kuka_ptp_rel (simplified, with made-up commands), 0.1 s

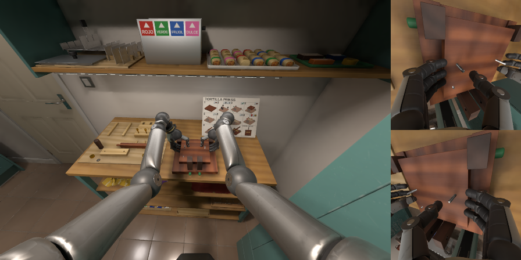R joints 50 -15 13 48 30 -98 65, 699 -77 96, -3 40 -92, -2 -92 -40, 44, tips 0 -36 145, 23 27 145, 0 26 145, -23 23 145. L joints 49 -14 23 50 -16 -99 101, 699 82 93, -4 -40 -91, 0 -91 40, 45, tips 0 36 145, 23 -25 145, 0 -26 145, -23 -27 146. Torso joints 852. Base. Head 0 41. Camera 143 1 726, 75 0 -66, 0 -100 0

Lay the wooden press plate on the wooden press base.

R: PTP_REL {A1 0.32, A2 0.63, A3 -1.03, A4 1.47, A5 0.45, A6 -2.22, A7 0.07}
R: GRIP(46.4)
R: SET_index({index_x 0.0, index_y 3.7, index_z 1.0})
R: SET_middle({middle_x 0.0, middle_y 4.4, middle_z 0.7})
R: SET_ring({ring_x 0.0, ring_y 5.9, ring_z 1.4})
L: PTP_REL {A1 0.61, A2 -0.12, A3 0.51, A4 1.42, A5 0.20, A6 -2.00, A7 -0.27}
L: GRIP(46.1)
L: SET_index({index_x 0.0, index_y -4.2, index_z 0.9})
L: SET_middle({middle_x 0.0, middle_y -4.1, middle_z 0.9})
L: SET_ring({ring_x 0.0, ring_y -3.8, ring_z 0.6})
